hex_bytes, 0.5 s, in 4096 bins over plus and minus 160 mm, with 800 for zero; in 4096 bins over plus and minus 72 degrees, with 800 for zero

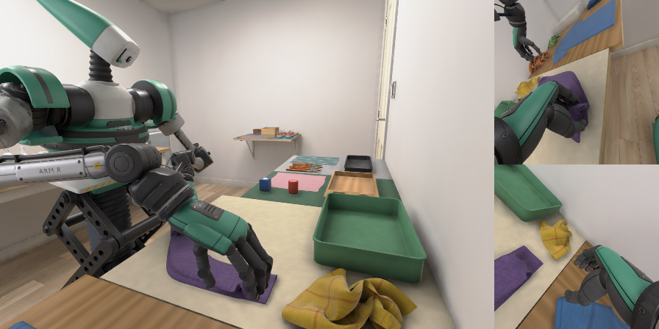R -30 250 324, 10 99 -1, 98 -10 -18, 57, tips 15 11 124, 21 83 125, 4 83 125, -13 83 122, -28 85 109. L -205 334 655, 1 99 -12, -18 12 98, 24, tips 15 -23 124, 21 -61 126, 4 -63 125, -13 -64 121, -28 -62 109. Base. Camera 352, -1 22 97, 100 4 0

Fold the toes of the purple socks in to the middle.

8008008008008008006828008008008008008008008008008008008008008008007FE79E8098518037F4F1D7FD7AB7FF80187580280086280380086180180A867801800800800
